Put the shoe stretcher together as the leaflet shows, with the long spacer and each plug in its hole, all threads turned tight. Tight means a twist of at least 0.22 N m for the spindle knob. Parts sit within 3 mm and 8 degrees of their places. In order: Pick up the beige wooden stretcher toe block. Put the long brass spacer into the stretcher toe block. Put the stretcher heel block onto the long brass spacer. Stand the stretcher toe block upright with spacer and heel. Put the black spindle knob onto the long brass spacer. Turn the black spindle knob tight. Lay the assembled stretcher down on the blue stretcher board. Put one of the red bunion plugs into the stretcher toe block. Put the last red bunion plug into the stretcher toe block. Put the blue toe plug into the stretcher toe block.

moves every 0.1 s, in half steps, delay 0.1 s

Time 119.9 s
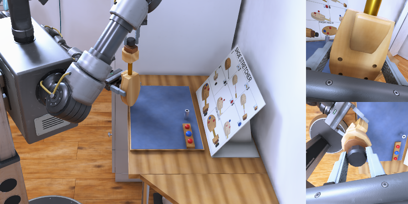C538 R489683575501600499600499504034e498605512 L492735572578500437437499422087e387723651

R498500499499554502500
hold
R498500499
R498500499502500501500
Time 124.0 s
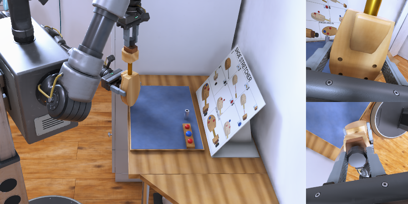C538 R488683575500600499437500422035e483595508 L492735572578500437437499422087e387723651

R500500500500516500500
R501500498500544500500
R501500498500574500500
R499500497500600500500
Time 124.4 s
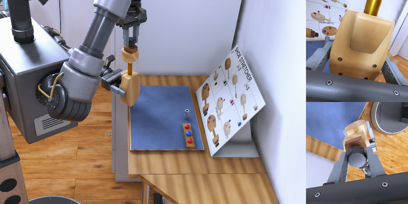C538 R489683575500600499423500436035e484595509 L492735572578500437437499422087e387723651

R498500499500614500500
R498500499500620500500
R498500499500620500500
R500500500500620500500
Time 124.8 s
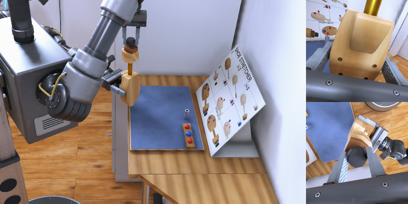C538 R489683575500600499402500519035e492599510 L492735572578500437437498422087e387723651

R500500500500618500500
R498500499500620500500e518518508
R498500499498622499500
R498498499498620499500
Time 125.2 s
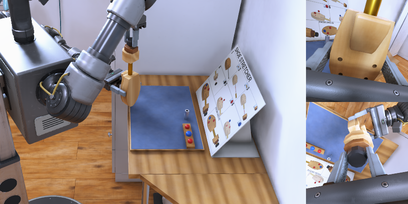C538 R489683575500600499439500579035e495602511 L492735572578500437437498422087e387723651

R498498499500620500500
R499500497500620500500e508506502
R501500498498622499500e497498501
R498498499498620499500e495496501
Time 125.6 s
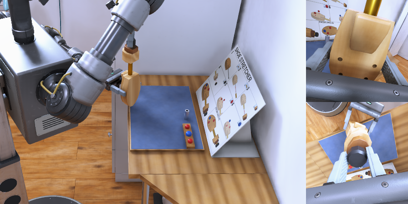C538 R489683575500600500527500596035e498605512 L493735572578501437437498422087e387723651

R497500498498620499500e495496501
R498500499498620499500
R499500497498620499500e497500501
R499500497500620500500e497500501
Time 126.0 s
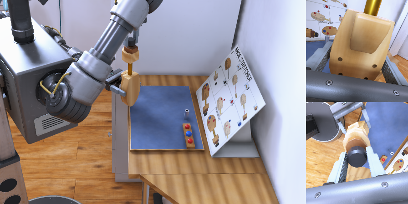C538 R488683575500600500584500554035e498605512 L492735572578500437437499422087e387723651

R499500497500612500500e494494499
R498498499500600500500
R498498499500572500500
R498500499500536500500
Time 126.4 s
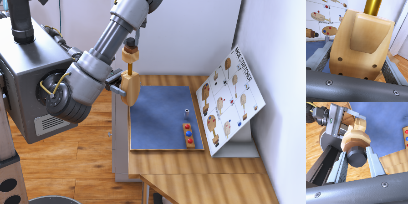C538 R488683575500600500598499479035e499606512 L492735572578500437437499422087e387723651

R500500500499510502500
hold
hold
R497498498500500500500
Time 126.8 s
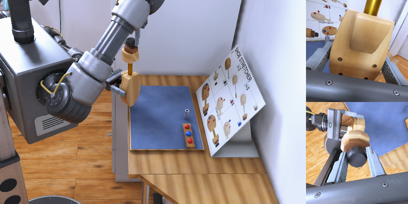C538 R489683575500600499597500474035e499606512 L492735572578500437437499422087e387723651

hold
R499500497500500500511
hold
hold
